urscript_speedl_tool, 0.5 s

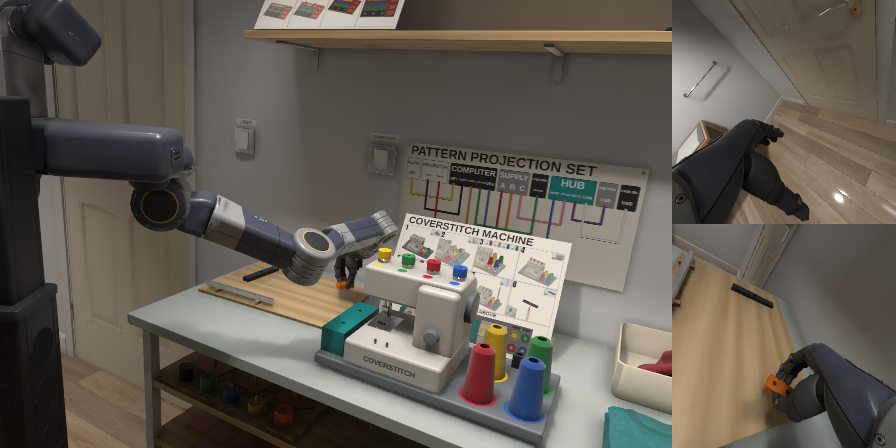R 59 520 1341, -5 99 9, -45 -11 89, 17, tips 15 31 124, 23 64 125, 6 64 125, -10 41 57, -21 41 52. L -793 328 1343, 0 100 0, 50 0 -87, 96, tips 15 12 123, 21 -106 124, 4 -106 125, -13 -107 122, -28 -104 102. Base. Camera 579, 2 25 97, 100 -6 0

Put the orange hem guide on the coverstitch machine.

speedl(in_tool([0.108, 0.074, -0.174, 0.01, -0.05, 0.34]), a=5) # right
rq_move(248) # right
set_thumb([0.000, 0.000, 0.000]) # right
set_index([0.000, 0.000, 0.000]) # right
set_middle([0.000, 0.000, 0.000]) # right
set_ring([0.000, 0.000, 0.000]) # right
set_little([0.000, 0.000, 0.000]) # right
speedl(in_tool([0.000, 0.000, 0.000, 0.00, 0.00, 0.00]), a=5) # left
rq_move(0) # left
set_thumb([0.000, 0.000, 0.000]) # left
set_index([0.000, 0.000, 0.000]) # left
set_middle([0.000, 0.000, 0.000]) # left
set_ring([0.000, 0.000, 0.000]) # left
set_little([0.000, 0.000, 0.000]) # left
set_base([0.000, 0.000, 0.000])
